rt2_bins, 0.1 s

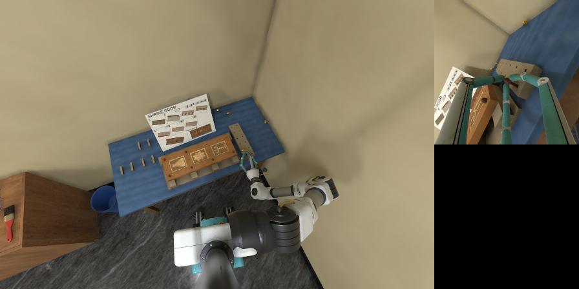R 496 -279 59, 97 2 -25, -25 -1 -97, 14, tips 0 -12 199, 12 7 199, -13 6 199. Base. Camera 34 -18 1235, 43 -5 -90, -13 -99 0

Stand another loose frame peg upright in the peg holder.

0 128 128 126 128 128 128 238 128 128 128 128 128 128 128 128 128 128 128 128
